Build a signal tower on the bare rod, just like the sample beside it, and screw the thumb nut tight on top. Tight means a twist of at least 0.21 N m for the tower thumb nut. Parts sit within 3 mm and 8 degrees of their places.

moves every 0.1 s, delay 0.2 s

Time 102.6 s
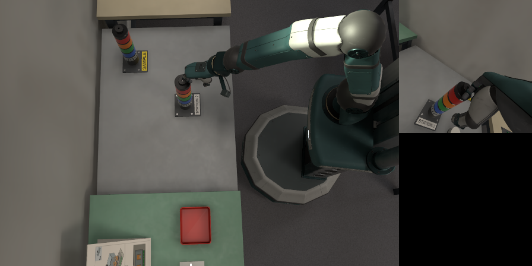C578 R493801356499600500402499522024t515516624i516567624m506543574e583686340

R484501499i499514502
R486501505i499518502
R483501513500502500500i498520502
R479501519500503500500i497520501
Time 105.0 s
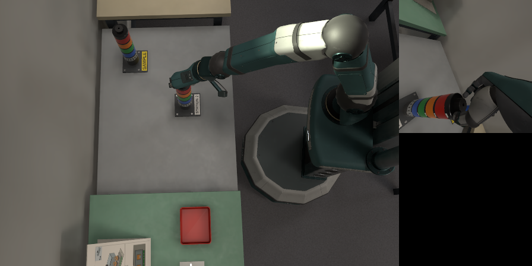C578 R481801358490593535404500473024t515520624i515573626m506543574e575689340

R500500500500500500500t500504500i500494500
Rt500504500i500494500
Rt500499500i500494500
Rt500501500i500498500
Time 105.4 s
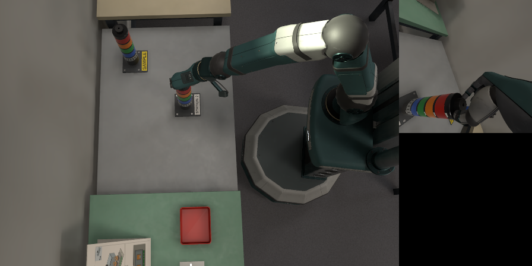C578 R481801358489593536404500471017t515523624i516567626m506543574e576689340

Rt501516496i502485495m500500499
Rt503531490i505472488m500500497
Rt504540483i507464480
R500499501496504499500m500500497
R499499501492509498500t504539483i507464480m500500497
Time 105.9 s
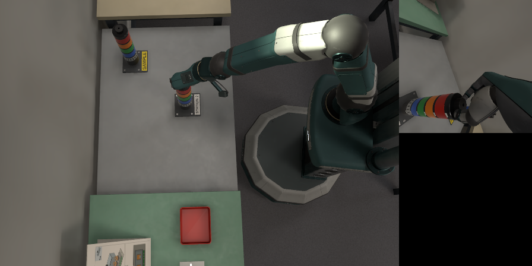C578 R481801358489593536404500471013t515525624i515562625m507543572e575689340

R499499502488515498500m500500497
R499499503485519498500i507464481m500500497
R499499504484522499500
R500499505483523500500t509540483m500500497
